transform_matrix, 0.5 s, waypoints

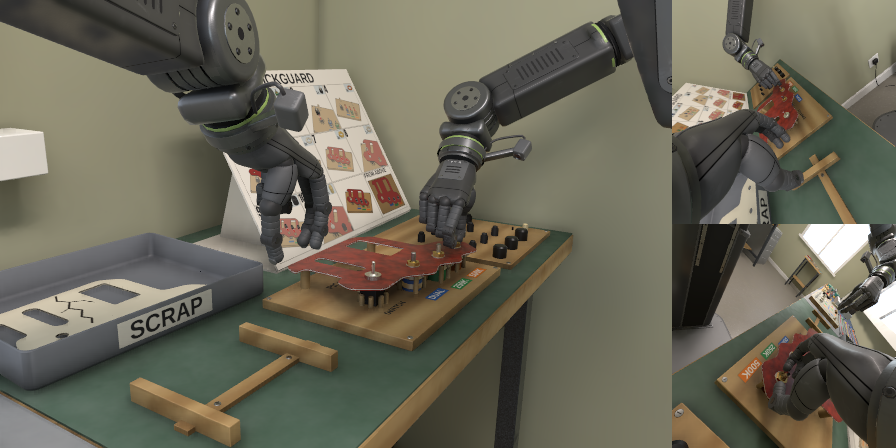R 463 -125 29, -2 6 -100, -47 88 6, 8, tips 15 25 90, 15 55 91, 5 36 62, -8 34 55, -18 33 50. L 384 177 108, 0 0 -100, -38 92 0, 40, tips 13 -13 104, 20 -66 105, 6 -65 105, -8 -34 56, -18 -33 50. Base. Camera -68 461 273, 78 -57 -26, -59 -81 1
right matrix: -0.880 -0.474 -0.023 0.463 -0.474 0.878 0.057 -0.125 -0.007 0.061 -0.998 0.029; gripper: 0.008; thumb: 0.015 0.025 0.090; index: 0.015 0.055 0.091; middle: 0.005 0.036 0.062; ring: -0.008 0.034 0.055; little: -0.018 0.033 0.050
left matrix: -0.924 -0.382 -0.004 0.384 -0.382 0.924 0.001 0.177 0.003 0.002 -1.000 0.108; gripper: 0.040; thumb: 0.013 -0.013 0.104; index: 0.020 -0.066 0.105; middle: 0.006 -0.065 0.105; ring: -0.008 -0.034 0.056; little: -0.018 -0.033 0.050
base: 0.000 0.000 0.000

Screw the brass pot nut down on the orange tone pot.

right matrix: -0.725 -0.687 -0.045 0.462 -0.688 0.724 0.053 -0.123 -0.004 0.070 -0.998 0.031; gripper: 0.000; thumb: 0.015 0.033 0.087; index: 0.016 0.046 0.088; middle: 0.005 0.036 0.059; ring: -0.008 0.034 0.052; little: -0.018 0.033 0.048
left matrix: -0.924 -0.382 -0.004 0.384 -0.382 0.924 -0.001 0.179 0.004 0.001 -1.000 0.108; gripper: 0.039; index: 0.020 -0.065 0.105; middle: 0.005 -0.066 0.105; ring: -0.009 -0.034 0.056; little: -0.017 -0.033 0.050
